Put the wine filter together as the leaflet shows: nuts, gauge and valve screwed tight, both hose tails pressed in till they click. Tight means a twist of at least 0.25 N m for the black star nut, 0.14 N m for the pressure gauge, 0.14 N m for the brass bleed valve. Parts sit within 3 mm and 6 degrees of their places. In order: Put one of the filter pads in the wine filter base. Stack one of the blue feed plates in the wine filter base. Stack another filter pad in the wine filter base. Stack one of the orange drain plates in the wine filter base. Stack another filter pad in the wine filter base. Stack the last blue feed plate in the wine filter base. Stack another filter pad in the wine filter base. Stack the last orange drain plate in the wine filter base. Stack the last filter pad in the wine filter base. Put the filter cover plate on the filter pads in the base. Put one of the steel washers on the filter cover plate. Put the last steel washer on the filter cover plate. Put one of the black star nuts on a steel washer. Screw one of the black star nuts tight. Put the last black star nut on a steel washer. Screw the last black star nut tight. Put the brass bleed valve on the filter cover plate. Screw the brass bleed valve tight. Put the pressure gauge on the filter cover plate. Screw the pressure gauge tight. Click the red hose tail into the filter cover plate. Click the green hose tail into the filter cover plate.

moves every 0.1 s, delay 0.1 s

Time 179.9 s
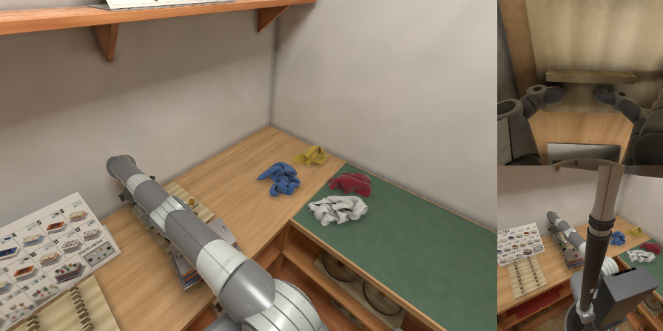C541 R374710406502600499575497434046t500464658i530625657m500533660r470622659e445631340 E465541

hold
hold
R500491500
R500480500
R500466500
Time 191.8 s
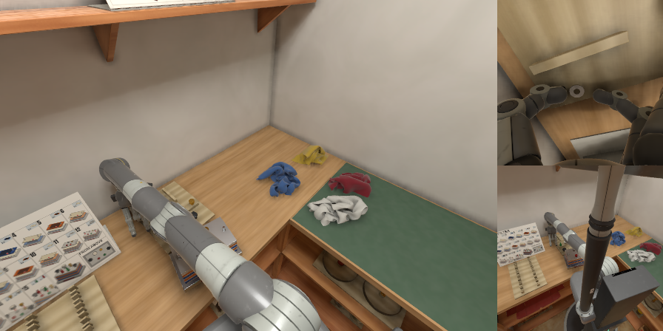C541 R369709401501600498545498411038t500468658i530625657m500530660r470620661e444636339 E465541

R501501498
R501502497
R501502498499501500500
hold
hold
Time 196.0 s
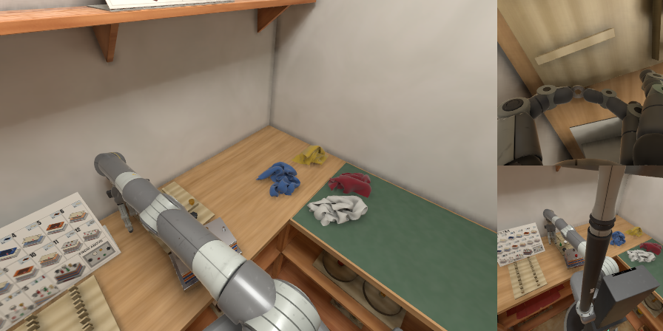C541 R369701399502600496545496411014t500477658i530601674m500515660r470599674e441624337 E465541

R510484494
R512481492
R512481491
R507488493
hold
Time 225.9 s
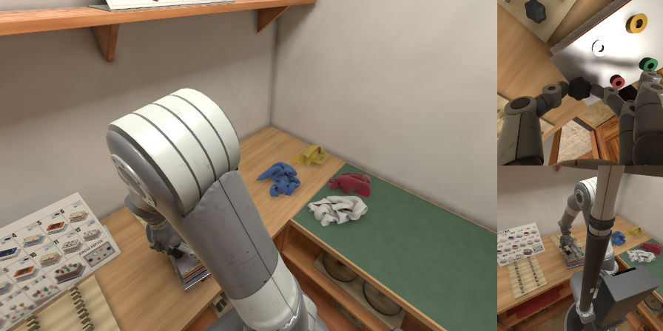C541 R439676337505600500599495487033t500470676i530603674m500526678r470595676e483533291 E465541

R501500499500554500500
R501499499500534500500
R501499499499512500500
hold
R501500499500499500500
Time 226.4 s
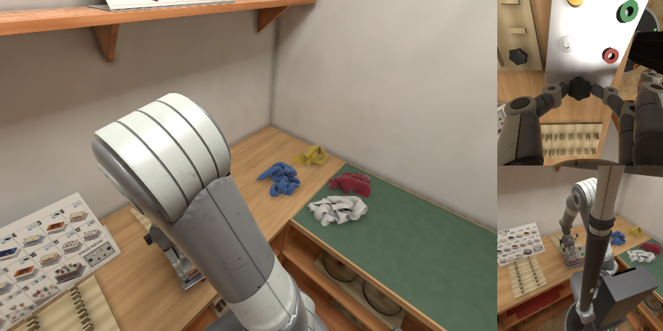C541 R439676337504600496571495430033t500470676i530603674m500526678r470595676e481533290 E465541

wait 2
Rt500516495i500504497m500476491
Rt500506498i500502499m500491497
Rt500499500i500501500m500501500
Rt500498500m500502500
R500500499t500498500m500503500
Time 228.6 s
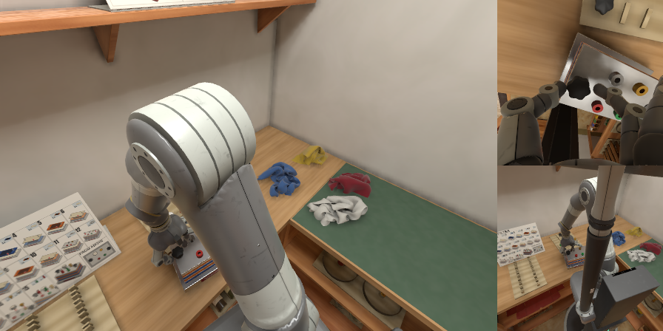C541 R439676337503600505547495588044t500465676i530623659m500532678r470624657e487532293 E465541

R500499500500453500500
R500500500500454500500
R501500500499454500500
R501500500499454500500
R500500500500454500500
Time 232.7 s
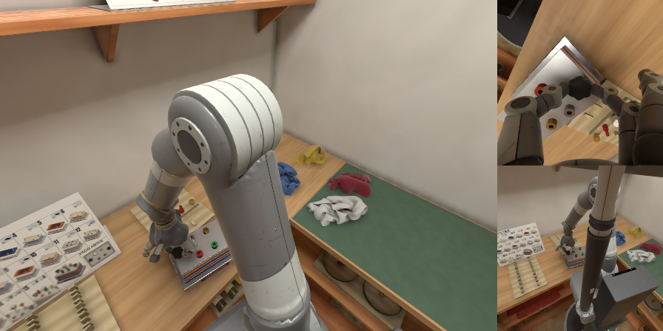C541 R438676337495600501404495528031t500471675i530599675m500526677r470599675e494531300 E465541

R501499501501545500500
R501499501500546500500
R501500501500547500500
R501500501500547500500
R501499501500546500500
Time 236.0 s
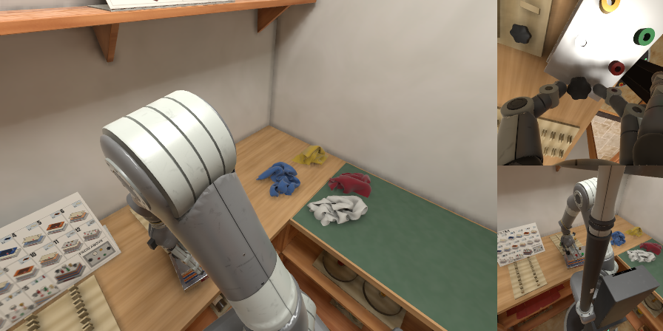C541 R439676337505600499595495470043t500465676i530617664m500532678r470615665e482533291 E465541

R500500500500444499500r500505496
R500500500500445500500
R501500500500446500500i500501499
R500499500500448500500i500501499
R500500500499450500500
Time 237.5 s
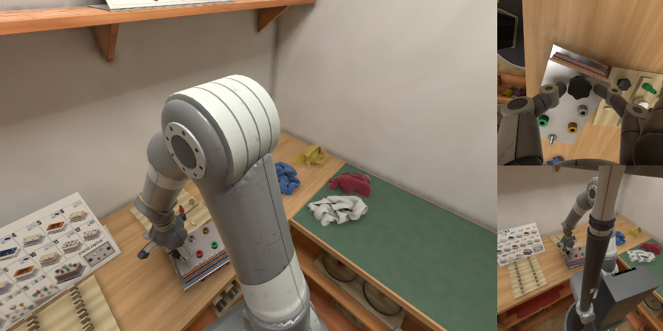C541 R439676337496600503413495550044t500465676i530625657m500532678r470624657e494531298 E465541

R500500500500454500500
R500500500500454500500
R500500500500453500500
R500500500499453500500
R500500500499452500500
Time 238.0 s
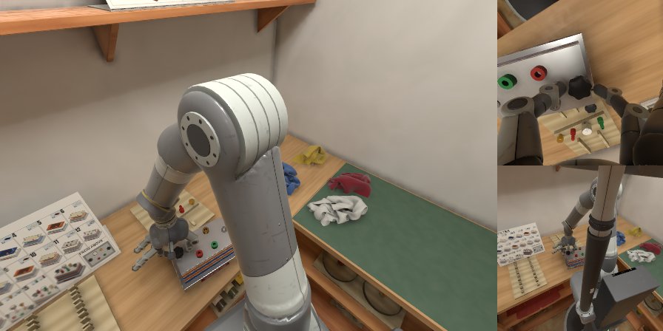C541 R438676337495600498408495462044t500465676i530625657m500532678r470624657e496532303 E465541

R500500501500451500500
R500500500500450500500
R500500499500460500500
R500500500500480500500
hold
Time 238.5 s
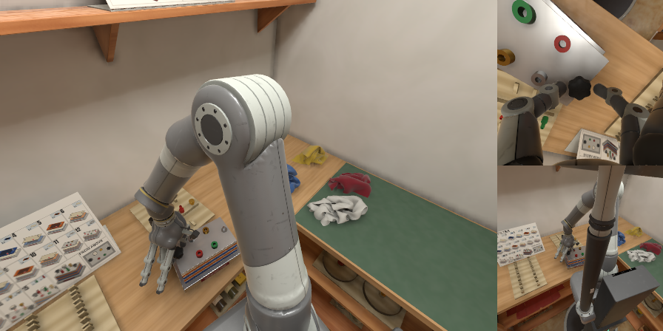C541 R439676337499600495472495404044t500465676i530625657m500532678r470624657e499534309 E465541

hold
Rt500504500m500497500
Rt500505500m500495500
Rt500505500m500495500
Rt500505500m500495500
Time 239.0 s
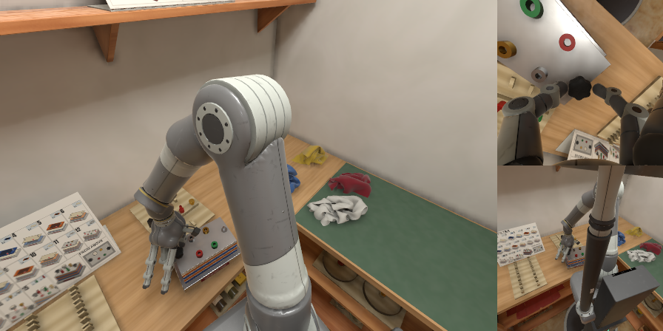C541 R439676337499600495477495403039t500468676i530625657m500530678r470624657e498534310 E465541

Rt500502499m500498499
Rt500508497i500496503m500488496r500498502
Rt500515494i500493506m500477491r500494505
Rt500520493i500492506m500471488r500491508
R500499500500502500500i500492506m500472489r500492507
R500499500500520500500i500492506m500472489r500492506
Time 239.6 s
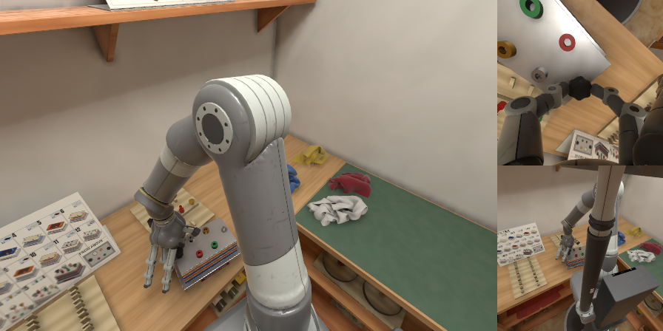C541 R439676337499600495476495403031t500471675i530619662m500526677r470619662e498534310 E465541

R500499500500541500500i500492505r500493505
R500499500500549500500i500492505r500495504
R500499500500549500500i500492505
R500499500500548500500i500492505
R500499501500548500500i500492504
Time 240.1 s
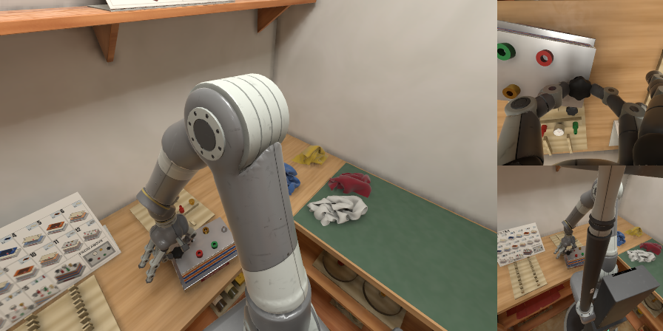C541 R439676337496600496425495434031t500472675i530608669m500526677r470608670e497532305 E465541

R500499501500547500500i500491504r500499500
R500499501500546500500
R500499501500546500500i500496502r500497502
R500499501501546500500r500494503
R500499501501546500500
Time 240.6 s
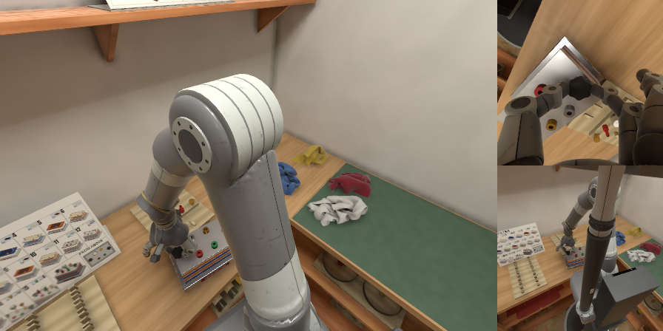C541 R439676337495600501404495528031t500472675i530596675m500526677r470607671e494531300 E465541

R500499501500545500500r500497501
R501499502500545500500r500496502
R501499502500547500500r500495502
R501499501500547500500
R501499501500546500500
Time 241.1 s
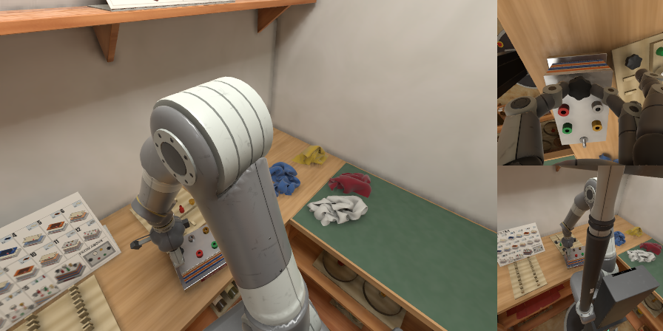C541 R439676337498600505462495592031t500471675i530595676m500525677r470599675e491531296 E465541

R501499501500547500500r500498501
R501499501500548500500
R501499501500549499500
R501499501500551499500
R501500501500552500500
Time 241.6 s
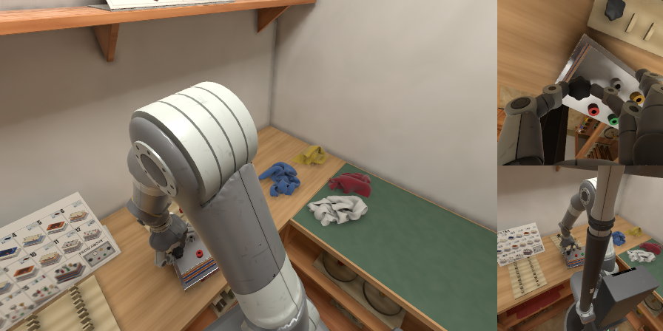C541 R439676337502600504542495590031t500471675i530595676m500525677r470595676e487532294 E465541

R501499500500554500500
R501499500500556500500
R501499500500556499500
R501499500500556499500
R501500500500556500500
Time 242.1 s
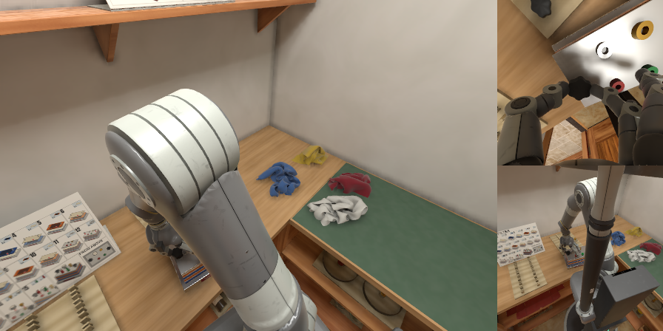C541 R439676337505600500600495498031t500471675i530595676m500525677r470595676e482533291 E465541

R501499500500553500500e497500498
R501499500500534500500
hold
hold
hold
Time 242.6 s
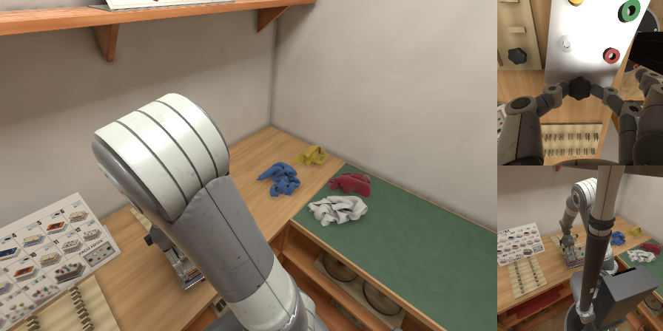C541 R439676337503600496572495431031t500471675i530595676m500525677r470595676e480534290 E465541

Rt500511497m500484495
Rt500501500m500498500
Rt500499500m500501500
Rt500498500m500502500
Rt500497500m500503500
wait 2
Ri500509496m500502500r500509496
Rt500499500i500516491m500502500r500517491
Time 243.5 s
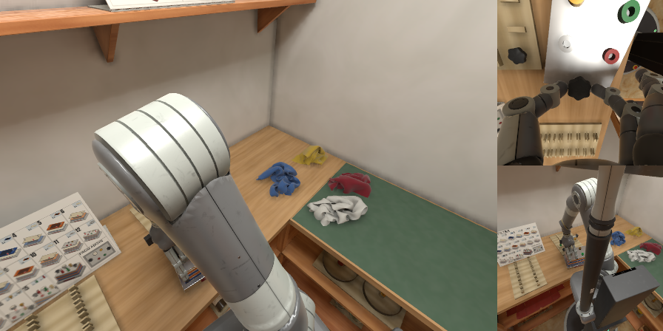C541 R439676337504600496573495431039t500467676i530595676m500529678r470595676e480534290 E465541

Rt500499500i500517490m500502500r500520488
R500500500500490500500i500516489m500502500r500518487
R500500500500468500500t500499500i500512492r500512490
R500500500500452500500i500509494r500509493
R500500501500447500500i500507495
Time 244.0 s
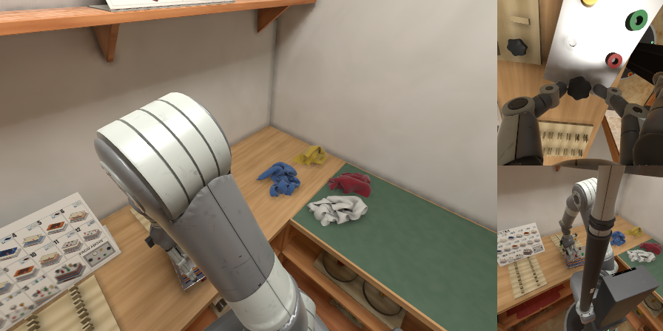C541 R439676337504600497586495450043t500466676i530617663m500532678r470619662e481533291 E465541

R500500500500446500500r500503498
R500500500500446500500i500502498
R500500500500447500500
R501500500500447500500
R500499500500447500500i500503497
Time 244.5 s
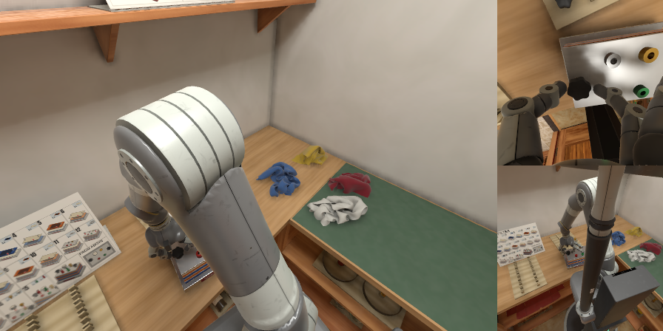C541 R439676337505600502591495540043t500466676i530623658m500532678r470624657e484533293 E465541

R500499500500448500500
R500500500500449500500
R500500500500450500500
R500500500500452500500
R501500500500453500500
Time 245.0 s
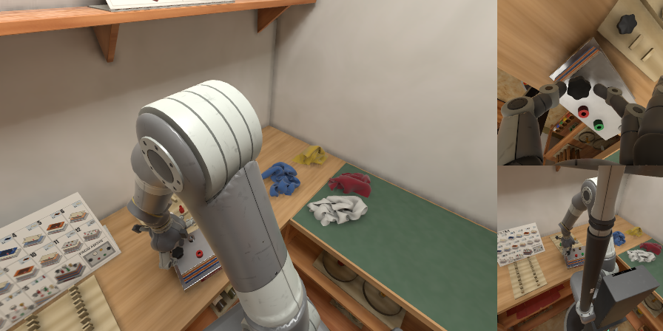C541 R439676337501600505514494599043t500466676i530622659m500532678r470625657e489532295 E465541

R501500500499453500500
R500500500499454500500
R500500500500454500500
R500500500500453500500
R500499500500453500500
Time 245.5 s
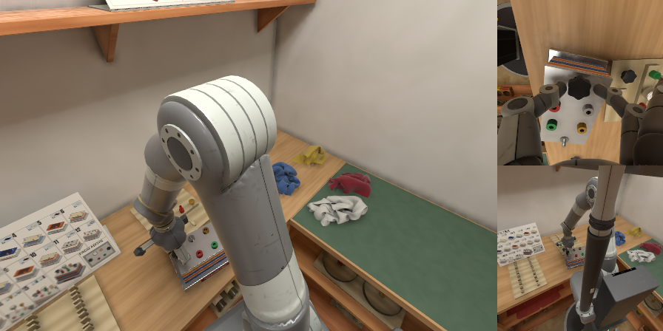C541 R438676337496600504430495571043t500466676i530622659m500532678r470625657e493531298 E465541

R500500501500454500500
R500500500500454500500
R500500500499453500500
R500500500499453500500
R500500500500452500500
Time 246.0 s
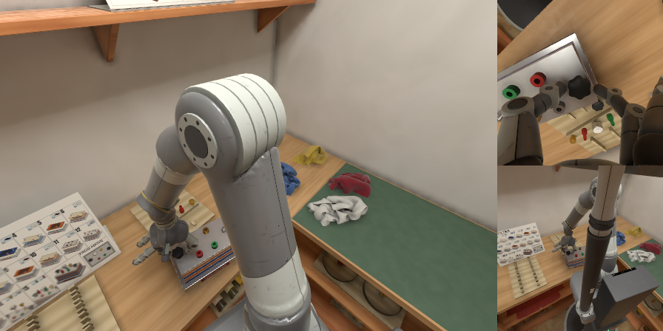C541 R438676337495600499402495479043t500466676i530622659m500532678r470625657e496532303 E465541

R500500500500451500500
R500500500500450500500
R500500501500448500500
R501500500500447500500
R500500500500447500500
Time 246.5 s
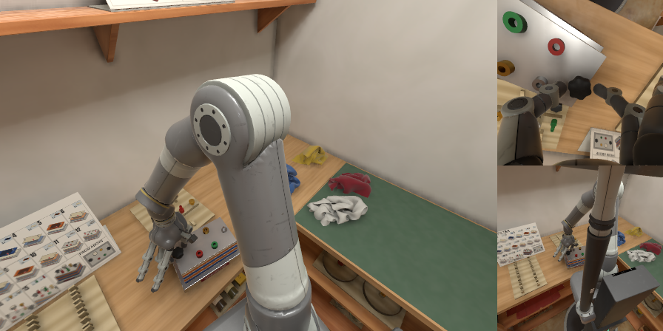C541 R439676337498600495453495412043t500466676i530622659m500532678r470625657e498534309 E465541

R500500500500447500500
R500500500500447500500
R500500500500447500500
R500500500500461500500
R500500500500484500500
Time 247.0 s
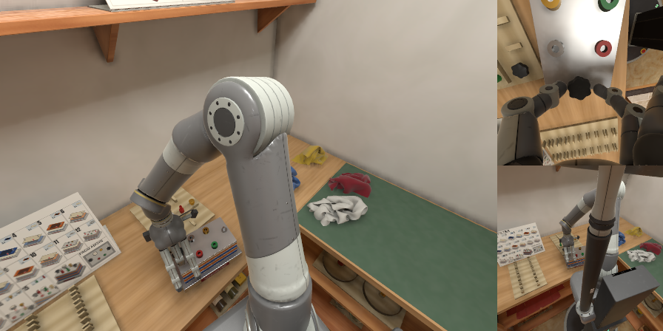C541 R439676337503600496561495421043t500466676i530622659m500532678r470625657e501536316 E465541

R500500500500497500500
hold
Rt500501500i500502498
Rt500509500m500491500
Rt500503499m500496499
Rt500509498i500500499m500486497r500497502
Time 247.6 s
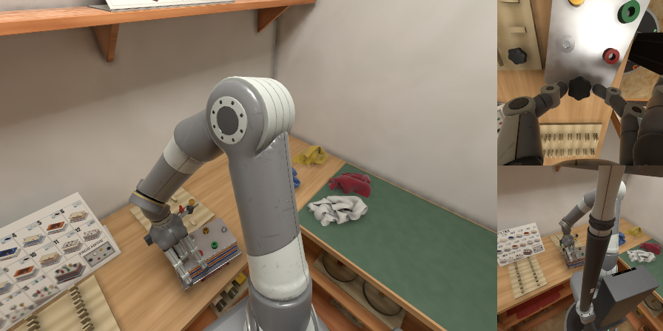C541 R439676337504600496572495431036t500469676i530621660m500529678r470625657e501536317 E465541

Rt500502500i500503497m500498500r500500499
Rt500509498i500502498m500488497r500498502
Rt500517495i500499500m500477492r500494505
Rt500521493i500496504m500471488
Ri500494504r500492506
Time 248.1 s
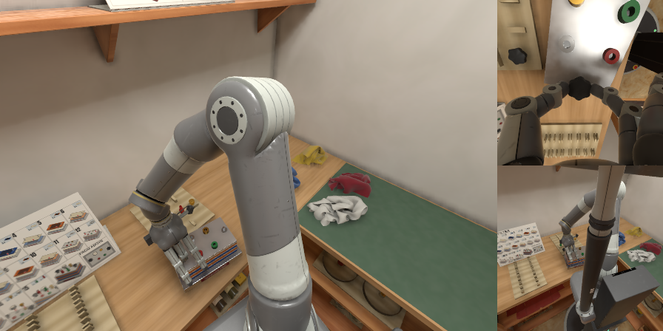C541 R439676337504600496572495431031t500471676i530616664m500526677r470620661e501536317 E465541

R500500500500515500500t500521493i500495503m500470488r500492506
R500500500500539500500i500493505r500492505
R500500499500553500500i500492505r500492505
R500500499500556500500t500520493i500492505r500492505
R500500500500555500500i500496502r500492505
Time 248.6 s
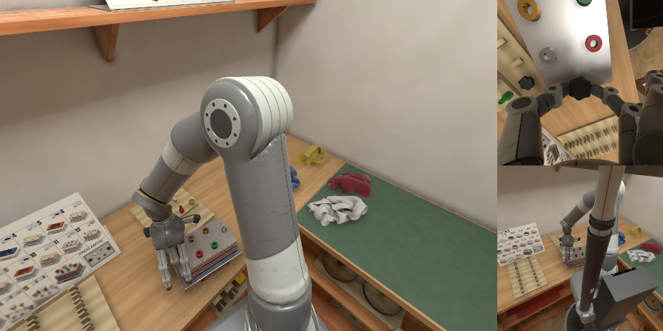C541 R439676337501600495530495405030t500472676i530608670m500526677r470609669e500535314 E465541

R500500500500554500500i500496502r500492505
R500500500500553500500i500496502r500493504
R499500500500551500500
R499500501500550500500i500496502
R499500501500550500500
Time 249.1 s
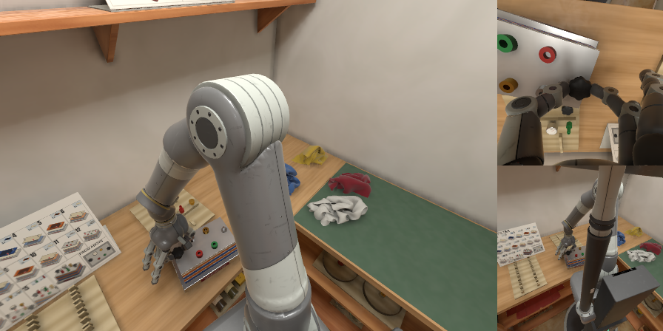C541 R438676337496600497426495433030t500472676i530600674m500526677r470598675e497533307 E465541

R499500501500549500500
R500500501500547500500
R500500501500547500500i500498501r500499500
R500500501500547500500
R500500502500546500500
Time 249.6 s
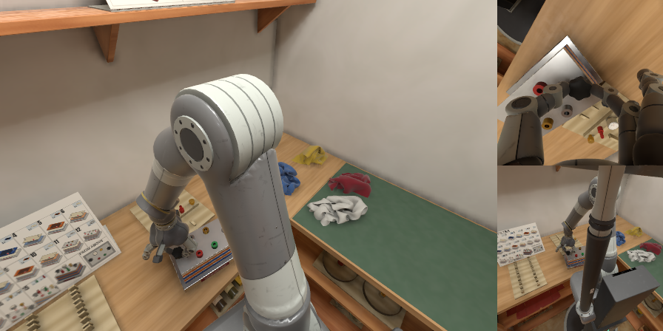C541 R439676337495600501402495521030t500472676i530597676m500526677r470597676e495532301 E465541

R500500502501546500500r500498500
R500500502501547500500
R501500502500547500500
R501500502500546500500
R501500502500546500500
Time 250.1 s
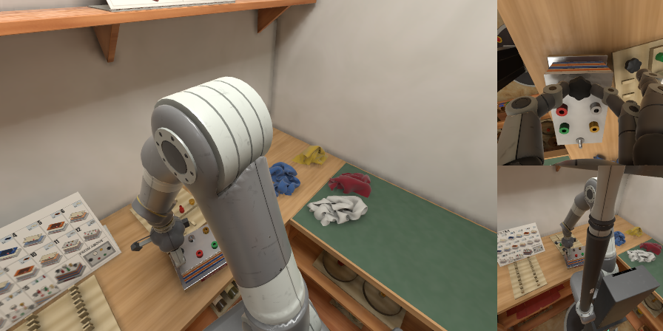C541 R438676337498600504456495590030t500472676i530596676m500525677r470594676e491531297 E465541

R501499502500547500500
R501500502500548500500
R502500502501549499500
R502499501500550499500
R501500501500550500500
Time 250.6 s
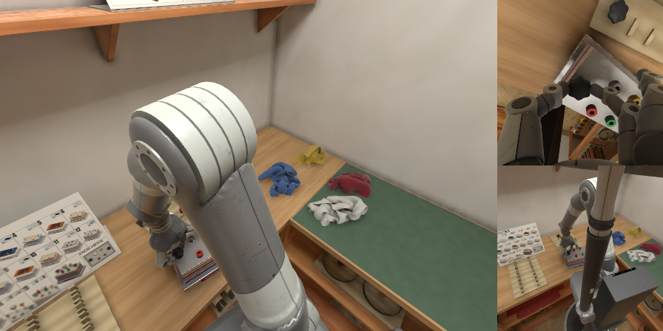C541 R439676337502600505545495589030t500471676i530596676m500525677r470594676e487532294 E465541

R502500501500544500500
R502499501500538500500
R501500501500535499500
R501500500500534499500
R502499500500534500500
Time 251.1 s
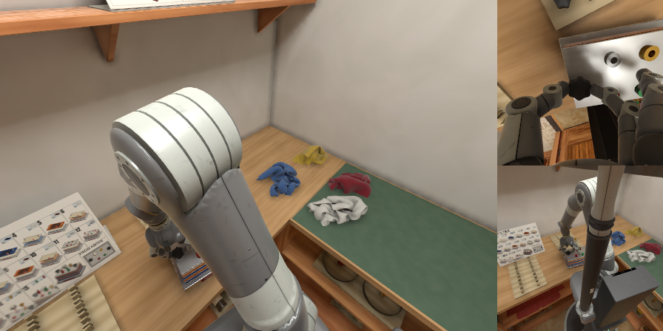C541 R438676337505600501595495532031t500471676i530596676m500525677r470594676e483533292 E465541

R502499500500533500500
R501500500500522499500
hold
hold
R501499500500510500500
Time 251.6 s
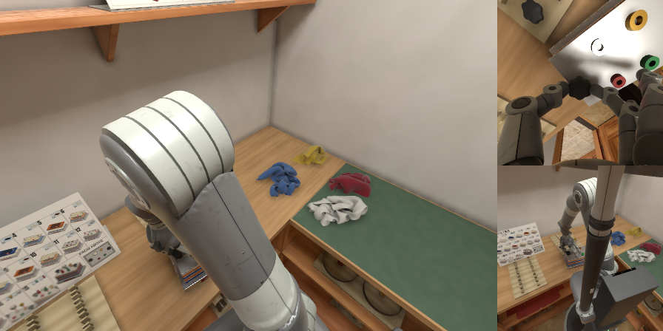C541 R439676337505600500600495495031t500471676i530596676m500525678r470594676e481533291 E465541

R501499500500519500500
R501500500500522500500
R501500500500521500500
R501499500500514500500
hold
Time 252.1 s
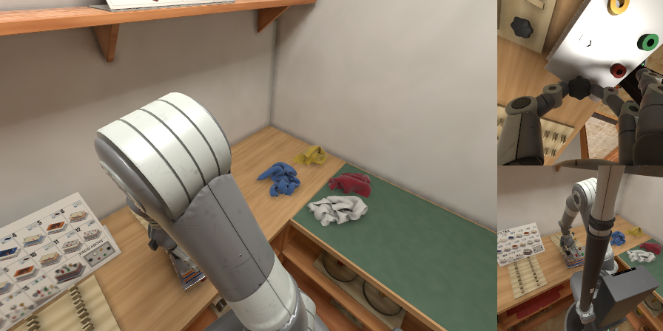C541 R439676337505600498595495468031t500471676i530596676m500526678r470594676e481534291 E465541

hold
R501500501t500516495m500477492
Rt500506499m500492498
Rt500499500m500501500
Rt500498500m500502500
Rt500497500m500503500
R501500500t500497500m500503500
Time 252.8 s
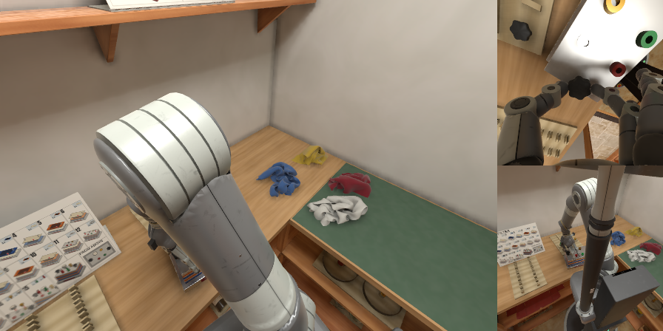C541 R439676337505600498593495464037t500468676i530596676m500528678r470594676e480534290 E465541

Rt500497499i500514492m500504500r500514493
Rt500497499i500517490r500517491
Ri500516490r500520488
Rt500499500i500515489r500515490
Rt500501500i500512490r500511492
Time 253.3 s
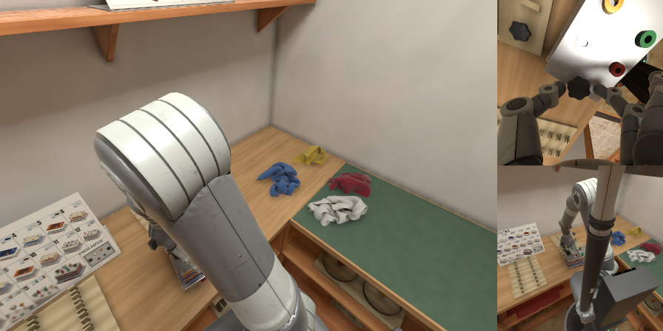C541 R439676337505600498593495463045t500464676i530613666m500532678r470613666e480534290 E465541

Ri500509493r500509493
Ri500505496
hold
hold
R500494500
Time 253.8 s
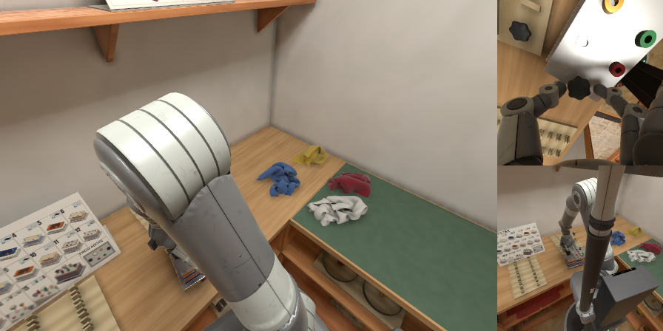C541 R439676337505600498593495463044t500465676i530625657m500532678r470624657e480534290 E465541

R500487500500499500500
R500480501500494500500
R500476501500488500500
R499477501500479500500
R498481502499471500500
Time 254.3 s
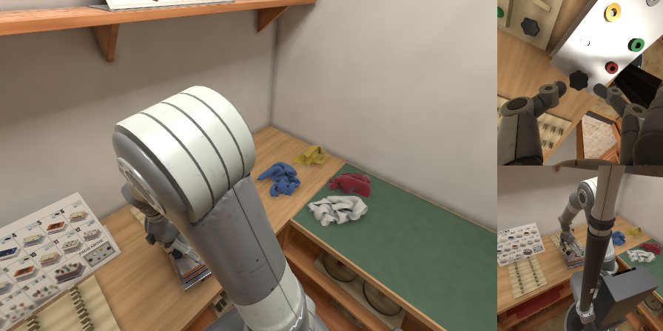C541 R439668337505600499596495472044t500465676i530625657m500532678r470624657e487531288 E465541

R496484505499467500500
R495486507500466500500
R495488507500467500500
R494489507499467500500
R493491509499467501500
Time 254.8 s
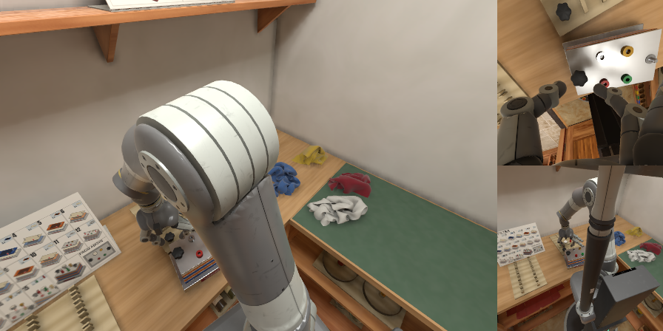C541 R436659340504600501592495539044t500465676i530625657m500532678r470624657e492529288 E465541

R493494511499466501500
R492496511500466500500
R491498511500467500500
R491500512500467500500
R491502513500467501500
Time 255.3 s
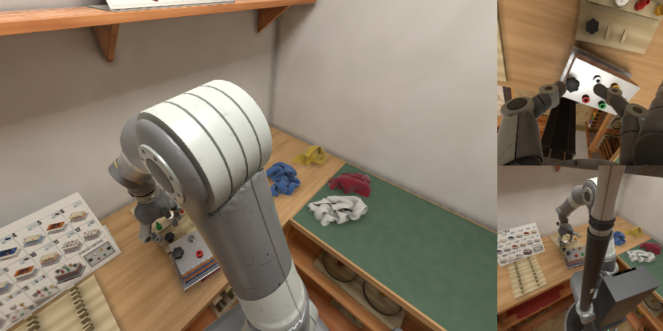C541 R432656346503600502554496584044t500465676i530625657m500532678r470624657e490530290 E465541

R490503514500467501500
R490506514500466500500
R489508514500466500500
R490509514500467500500
R490511514500467501500
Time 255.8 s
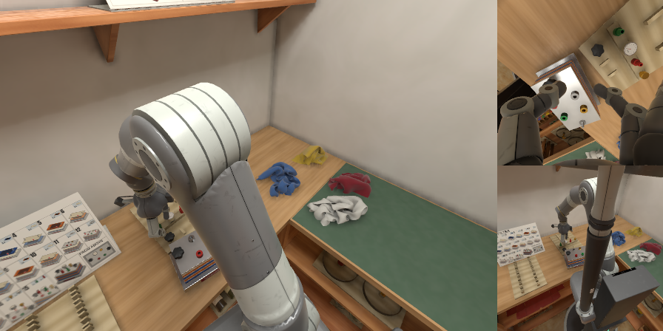C541 R426659354501600503485497599044t500465676i530625657m500532678r470624657e486533296 E465541

R490513514500467501500
R490516514500467500500
R491517513500466500500
R491519512500466500500
R492521511500467501500
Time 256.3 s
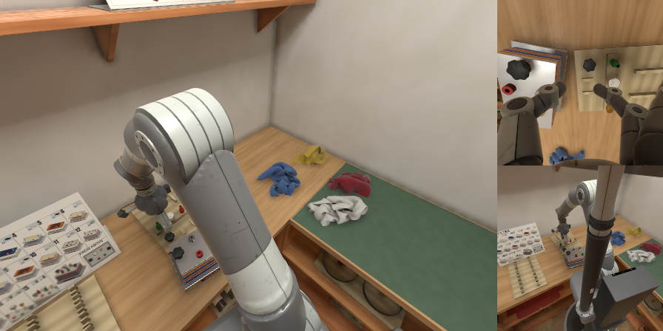C541 R420668362499600502428498569044t500465676i530625657m500532678r470624657e480538307 E465541

R493524510500467501500
R493525510500467500500
R494527508500468500500
R495530506500470500500
R497531503500480500500
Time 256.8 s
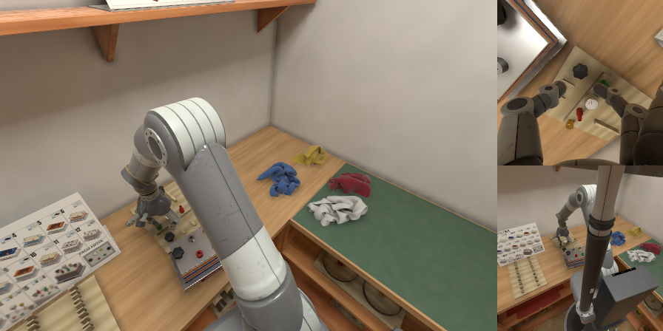C541 R417680366498600500402498518044t500465676i530625657m500532678r470624657e476546319 E465541

R499528501500490500500
R500517500
hold
R501499500500500501500
hold
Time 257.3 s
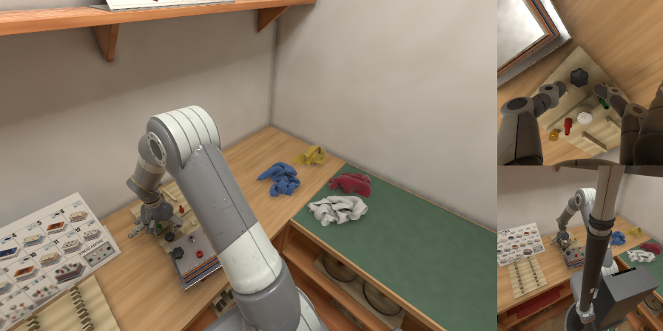C541 R416692367499600500400499497044t500465676i530625657m500532678r470624657e472552326 E465541

hold
R500510500500502500500
R500519500501504500500
R500522500
R500519500
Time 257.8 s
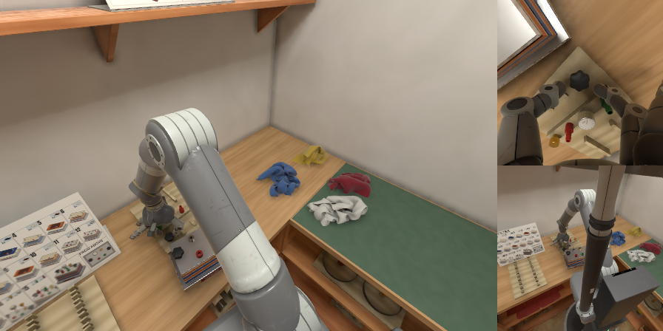C541 R416697367498600500400498501044t500465676i530625657m500532678r470624657e471554327 E465541

R500513500
R500508500
R500504500
R500503500
R500501500
